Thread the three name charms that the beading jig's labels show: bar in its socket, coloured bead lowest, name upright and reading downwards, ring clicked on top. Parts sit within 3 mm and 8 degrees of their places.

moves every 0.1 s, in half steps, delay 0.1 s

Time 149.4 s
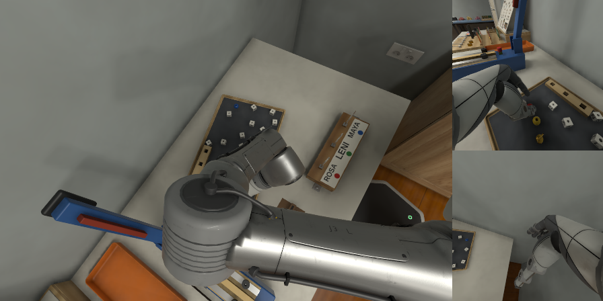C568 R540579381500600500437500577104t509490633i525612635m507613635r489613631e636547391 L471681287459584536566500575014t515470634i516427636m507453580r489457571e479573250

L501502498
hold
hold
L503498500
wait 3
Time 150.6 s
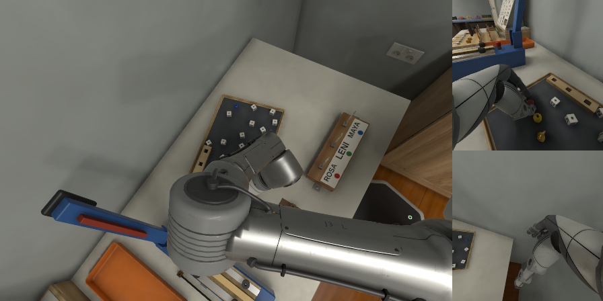C568 R540579381500600500437500577104t509490633i525612635m507613635r489613631e636547391 L470688287459584536566500575009t516467634i516431636m507453580r489457571e479578252

Lt500496500i500505500
Li501505500
L501498498t501496500i501506500
Lt501497499i501504499m500500499
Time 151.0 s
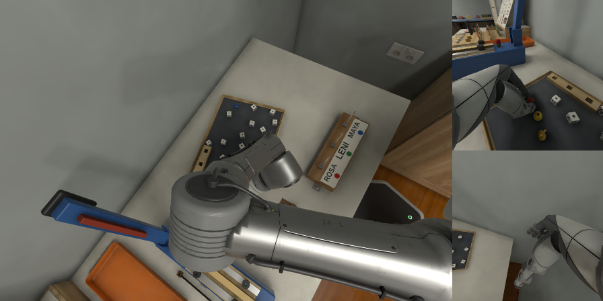C568 R541578381500600500437500577104t509490633i525612635m507613635r489613631e636547391 L471688287459584536566500575005t516465635i517435636m507453580r489457571e479579252

Lt501493498i501507497m500500497r500500497
Lt501493498i501507497m500500496
Lt501491498i501509498r500500497
Lt501492498m500500497r500500497
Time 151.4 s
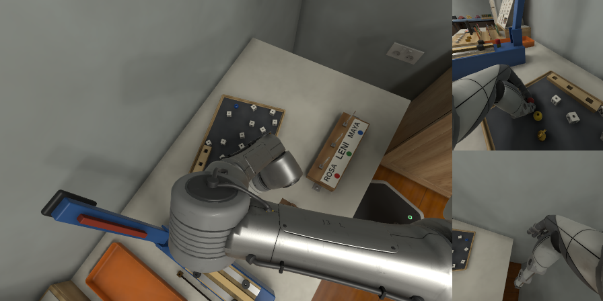C568 R540579381500600500437500577104t509490633i525612635m507613635r489613631e636547391 L471688287459584536566500575004t516464634i517436636m507453577r489457569e479579252

Lm500500497r500500497
hold
Lt501492498m500500497r500499497
hold
Lm500500497r500499497
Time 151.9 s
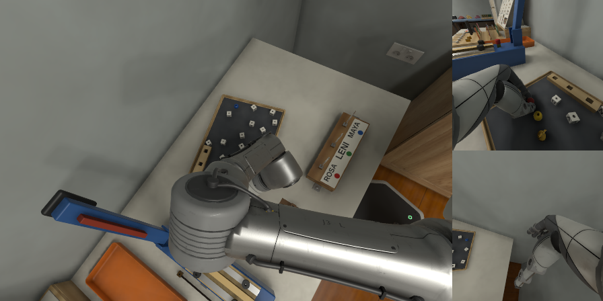C568 R540579381500600500437500577104t509490633i525612635m507613635r489613631e636547391 L471688287459584536566500575004t516464634i517436636m507453573r489456564e479579252

hold
Lm500499497r500499498
hold
hold
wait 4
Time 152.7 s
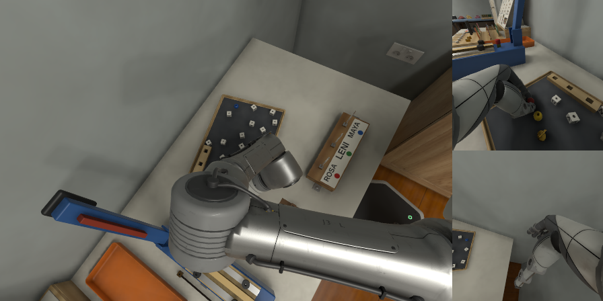C568 R540579381500600500437500577104t509490633i525612635m507613635r489613631e636547391 L471688287459584536566500575005t516464634i517436636m507452569r489455562e479579252

hold
hold
hold
hold
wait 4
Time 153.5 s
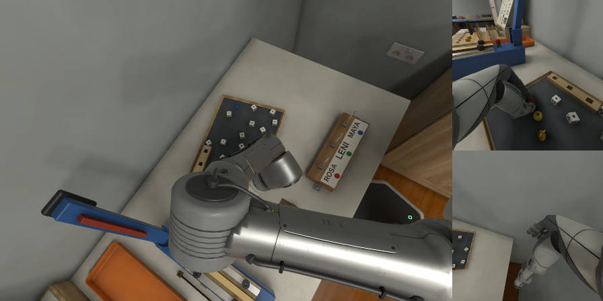C568 R540579381500600500437500577104t509490633i525612635m507613635r489613631e636547391 L471688287459584536566500575005t516464634i517436636m507452569r489455562e479579252

hold
hold
hold
hold
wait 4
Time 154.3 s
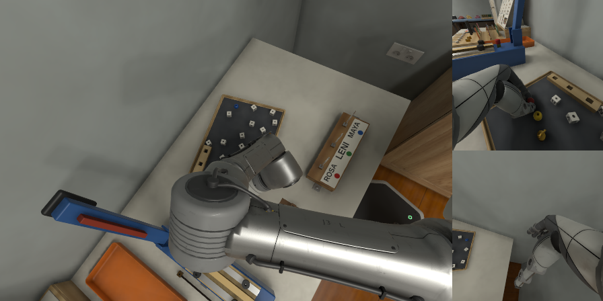C568 R540579381500600500437500577104t509490633i525612635m507613635r489613631e636547391 L471688287459584536566500575005t516464634i517436636m507452569r489455562e479579252

hold
hold
hold
hold
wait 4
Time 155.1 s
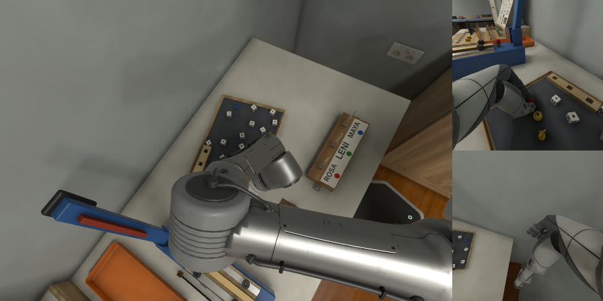C568 R540579381500600500437500577104t509490633i525612635m507613635r489613631e636547391 L471688287459584536566500575005t516464634i517436636m507452569r489455562e479579252

hold
hold
hold
hold
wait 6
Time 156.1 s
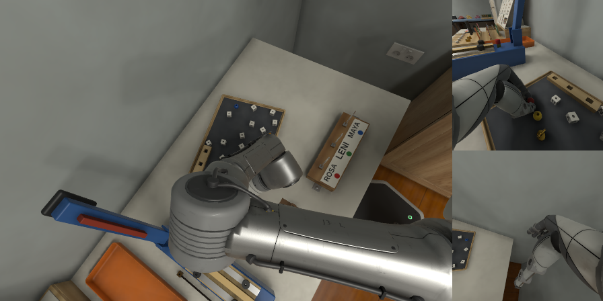C568 R540579381500600500437500577104t509490633i525612635m507613635r489613631e636547391 L471688287459584536566500575005t516464634i517436636m507452569r489455562e479579252

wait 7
Lt503492498
hold
Lt503492498
Lt503492498
Lt503492498
L503496500t503492498
L503492500t503492498
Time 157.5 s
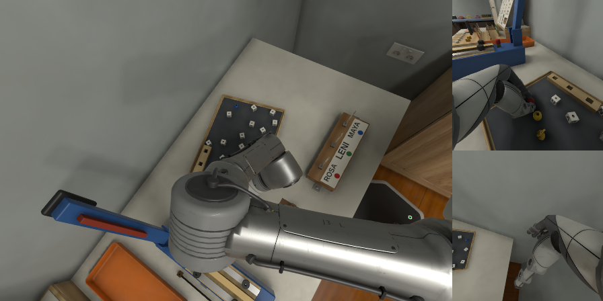C568 R540579381500600500437500577104t509490633i525612635m507613635r489613631e636547391 L471688287459584536566500575005t516464634i517436636m507452569r489455562e479579252

L503488500t503492498
L503486500t503492498
L503484500498500499500t503492498
L500484500492502491500t503492498
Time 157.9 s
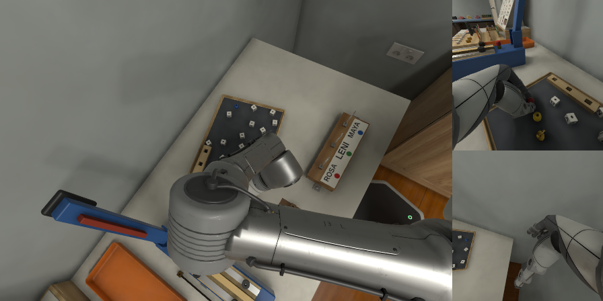C568 R540579381500600500437500577104t509490633i525612635m507613635r489613631e636547391 L471686287459584536566500575005t516464634i517436636m507452569r489455562e479576251

L497484503484500485500t503492498
L495484503479500478500t503492498
L493484505477500474500t503492498
L493484505477500474500t503492498
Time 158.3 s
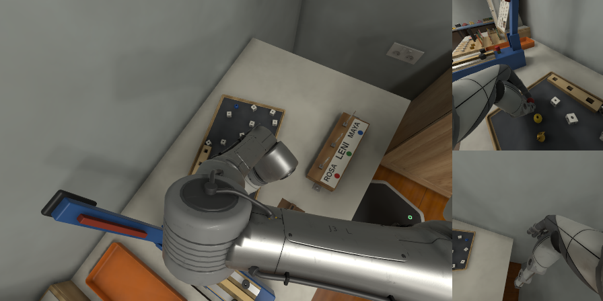C568 R540579381500600500437500577104t509490633i525612635m507613635r489613631e636547391 L470683287471592525566500575005t516464634i517436636m507452569r489455562e479571248

L491486505477500474500t503492498
L489488507477500474500t503492498
L489490507477500474500t503492498e503496513
L488490506477502474500t503492498e503498518
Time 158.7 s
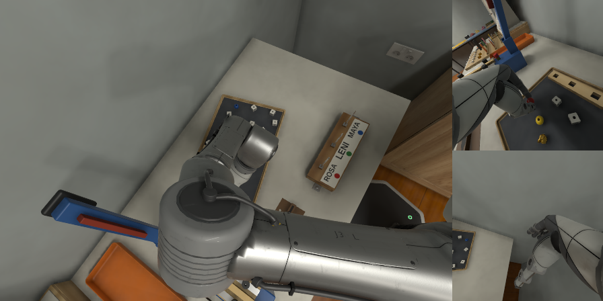C568 R540579381500600500437500577104t509490633i525612635m507613635r489613631e637547392 L468681288491599508566500575005t516464634i517436636m507452569r489455562e480568248

L487492507477502474500t503492498e502508523
L487496507476500475500t503492498e500520523
L485498506476500475500t503492498e500526528
L485500506477500474500t504492498
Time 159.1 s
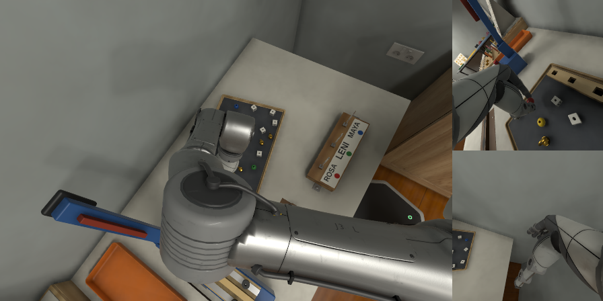C568 R540578381500600500437500577104t509490633i525612635m507613635r489613631e637547392 L466680289510599490566500575005t516464634i517436636m507452569r489455562e480570253

L488500506477500474500t504492498
L488502508477502474500t504492498
L488504506477502474500t504492498
L489506504476500475500t504492498
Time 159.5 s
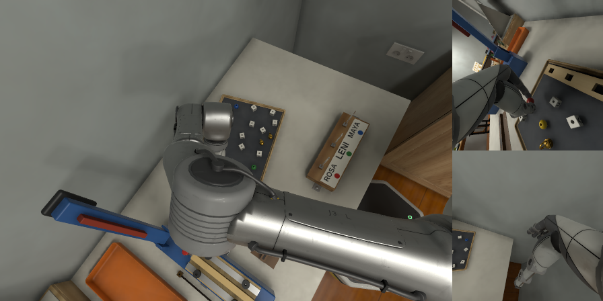C568 R540579381500600500437500577104t509490633i525612635m507613635r489613631e637547391 L463681290530592473566500575005t516464634i517436636m507452569r489455562e481578260

L491510505476500475500t504492498
L493512505476500475500t504492498
L495512503478500477500t504492498
L497512503481502479500t504492498
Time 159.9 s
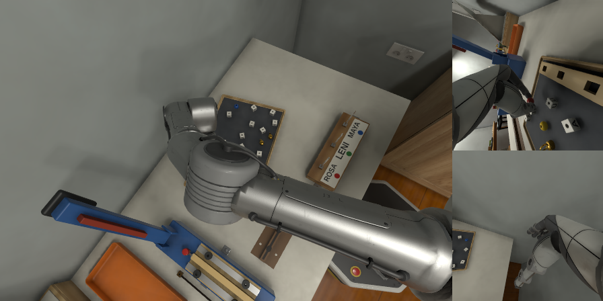C568 R540579381500600500437500577104t509490633i525612635m507613635r489613631e637547391 L461683290547577458566500575005t516464634i517436636m507452569r489455562e483589270

L500514500485502483500t504492498
L503512500t504492498
L503510500498500499500t504492498
L504510498t504492498
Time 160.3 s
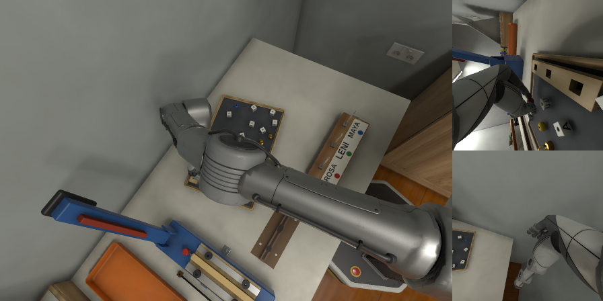C568 R540579381500600500437500577104t509490633i525612635m507613635r489613631e637547391 L461686290555568452566500575005t516464634i517436636m507452569r489455562e485597275

L504508498t504492498
Lt504492498
Lt504492498
Lt504492498
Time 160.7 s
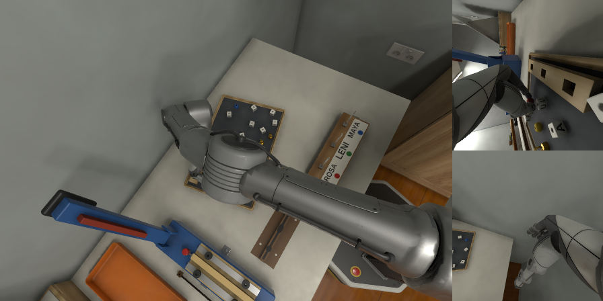C568 R540579381500600500437500577104t509490633i525612635m507613635r489613631e637547391 L461687290555568452566500575005t516464634i517436636m507452569r489455562e486598275

Lt504492498
Lt504492498
Lt504492498
L501498498t503495499i501505498
L501502498t501499500i500501500
L504506498t500501500i500499500
hold
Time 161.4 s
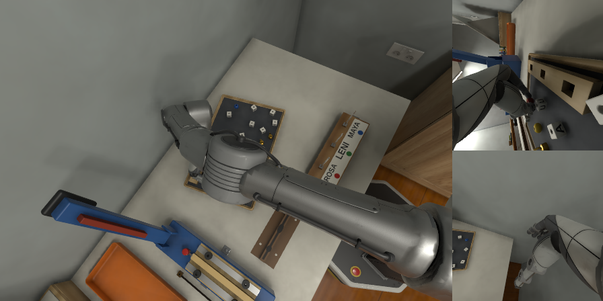C568 R540579381500600500437500577104t509490633i525612635m507613635r489613631e637547391 L461688290555568452566500575006t516465635i517435637m507452569r489455562e486599275

Lt500501500i500499500
Lt500501500
Lt499504500i499496500
Lt499507499i499492499m500500502r500501504
